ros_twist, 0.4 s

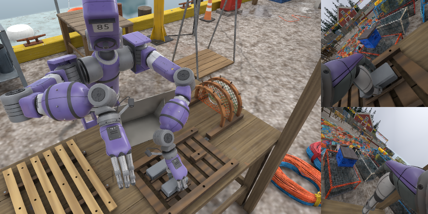R 633 -243 384, 25 -10 -96, 93 -26 27, 96, tips 15 -12 123, 21 106 124, 4 106 125, -13 107 122. L 613 -3 53, -1 4 -100, -100 1 1, 44, tips 15 -17 125, 24 -76 125, 7 -76 125, -10 -42 57. Base. Camera 1006 -425 962, -59 49 -64, 62 78 2

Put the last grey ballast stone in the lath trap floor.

right_twist: {linear: {x: 0.000, y: 0.000, z: 0.000}, angular: {x: 0.00, y: 0.00, z: 0.00}}
right_gripper: {position: 0.096}
right_thumb: {thumb_x: 0.000, thumb_y: 0.000, thumb_z: 0.000}
right_index: {index_x: 0.000, index_y: 0.000, index_z: 0.000}
right_middle: {middle_x: 0.000, middle_y: 0.000, middle_z: 0.000}
right_ring: {ring_x: 0.000, ring_y: 0.000, ring_z: 0.000}
left_twist: {linear: {x: -0.002, y: 0.000, z: -0.033}, angular: {x: 0.00, y: 0.00, z: 0.00}}
left_gripper: {position: 0.030}
left_thumb: {thumb_x: 0.000, thumb_y: 0.000, thumb_z: 0.000}
left_index: {index_x: 0.000, index_y: 0.000, index_z: 0.000}
left_middle: {middle_x: 0.000, middle_y: 0.000, middle_z: 0.000}
left_ring: {ring_x: 0.000, ring_y: 0.000, ring_z: 0.000}
cmd_vel: {linear: {x: 0.000, y: 0.000}, angular: {z: 0.000}}
